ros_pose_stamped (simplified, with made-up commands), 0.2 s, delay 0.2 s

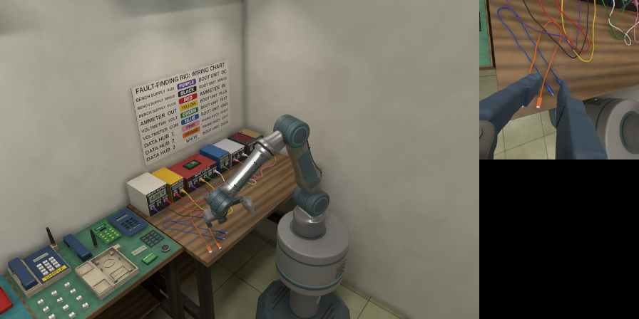R 284 352 123, 43 -36 -83, -45 -88 15, 32. Base. Camera -512 1146 1087, 56 -66 -51, -77 -64 -1
pose: {position: {x: 0.2845, y: 0.3523, z: 0.1229}, orientation: {x: 0.934, y: -0.205, z: 0.259, w: 0.138}}
gripper: {position: 0.0319}
base: {forward: 0.0000, left: 0.0000, turn_left: 0.000}

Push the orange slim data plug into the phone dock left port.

pose: {position: {x: 0.2718, y: 0.3740, z: 0.0518}, orientation: {x: 0.939, y: -0.182, z: 0.261, w: 0.130}}
base: {forward: -0.0001, left: 0.0000, turn_left: 0.000}
